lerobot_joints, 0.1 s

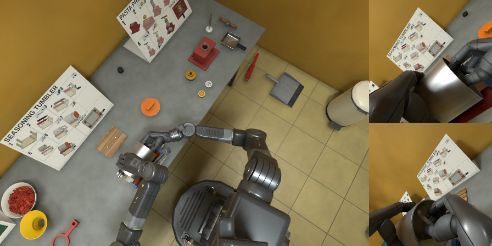R joints 5 36 -17 101 122 -26 3, 469 -140 135, 13 99 0, 99 -13 0, 5, tips 15 36 125, 23 57 125, 4 55 124, -10 42 56, -22 42 51. L joints 66 3 -77 97 18 -102 66, 476 -69 137, 13 19 -97, -98 14 -11, 96, tips 16 12 123, 21 -106 123, 4 -103 126, -12 -103 122, -28 -105 101. Torso joints 281. Base. Camera 214 -53 1225, 14 -25 -96, -89 -46 -1
{"right_j1.pos": 4.7, "right_j2.pos": 35.8, "right_j3.pos": -16.8, "right_j4.pos": 101.2, "right_j5.pos": 122.1, "right_j6.pos": -25.5, "right_j7.pos": 2.9, "right_grip.pos": 5, "right_thumb_x.pos": 14.8, "right_thumb_y.pos": 36.1, "right_thumb_z.pos": 124.6, "right_index_x.pos": 23.2, "right_index_y.pos": 56.9, "right_index_z.pos": 125.5, "right_middle_x.pos": 4.2, "right_middle_y.pos": 55.0, "right_middle_z.pos": 123.6, "right_ring_x.pos": -10.4, "right_ring_y.pos": 42.5, "right_ring_z.pos": 56.1, "right_little_x.pos": -21.9, "right_little_y.pos": 41.6, "right_little_z.pos": 51.4, "left_j1.pos": 66.0, "left_j2.pos": 3.3, "left_j3.pos": -76.5, "left_j4.pos": 97.3, "left_j5.pos": 18.4, "left_j6.pos": -101.7, "left_j7.pos": 65.7, "left_grip.pos": 100, "left_thumb_x.pos": 16.1, "left_thumb_y.pos": 11.9, "left_thumb_z.pos": 122.7, "left_index_x.pos": 21.4, "left_index_y.pos": -106.2, "left_index_z.pos": 123.4, "left_middle_x.pos": 4.1, "left_middle_y.pos": -103.1, "left_middle_z.pos": 125.9, "left_ring_x.pos": -12.0, "left_ring_y.pos": -103.0, "left_ring_z.pos": 121.8, "left_little_x.pos": -28.3, "left_little_y.pos": -105.4, "left_little_z.pos": 101.1, "t1.pos": 280.7, "forward.pos": 0.0, "left.pos": 0.0, "turn_left.pos": 0.0}

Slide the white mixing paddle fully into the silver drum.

{"right_j1.pos": 4.9, "right_j2.pos": 35.9, "right_j3.pos": -17.1, "right_j4.pos": 101.3, "right_j5.pos": 121.9, "right_j6.pos": -25.2, "right_j7.pos": 3.2, "right_grip.pos": 0, "right_thumb_x.pos": 16.9, "right_thumb_y.pos": 53.1, "right_thumb_z.pos": 118.6, "right_index_x.pos": 23.2, "right_index_y.pos": 50.9, "right_index_z.pos": 123.7, "right_middle_x.pos": 4.8, "right_middle_y.pos": 43.9, "right_middle_z.pos": 117.4, "right_ring_x.pos": -10.6, "right_ring_y.pos": 42.7, "right_ring_z.pos": 55.7, "right_little_x.pos": -21.2, "right_little_y.pos": 40.7, "right_little_z.pos": 52.2, "left_j1.pos": 65.5, "left_j2.pos": 3.2, "left_j3.pos": -76.8, "left_j4.pos": 96.7, "left_j5.pos": 18.1, "left_j6.pos": -101.8, "left_j7.pos": 66.1, "left_grip.pos": 90, "left_thumb_x.pos": 14.8, "left_thumb_y.pos": -13.2, "left_thumb_z.pos": 126.8, "left_index_x.pos": 21.5, "left_index_y.pos": -90.5, "left_index_z.pos": 127.1, "left_middle_x.pos": 3.6, "left_middle_y.pos": -89.7, "left_middle_z.pos": 127.1, "left_ring_x.pos": -12.4, "left_ring_y.pos": -94.8, "left_ring_z.pos": 123.4, "left_little_x.pos": -28.3, "left_little_y.pos": -105.4, "left_little_z.pos": 101.1, "t1.pos": 280.4, "forward.pos": 0.0, "left.pos": 0.1, "turn_left.pos": 0.0}
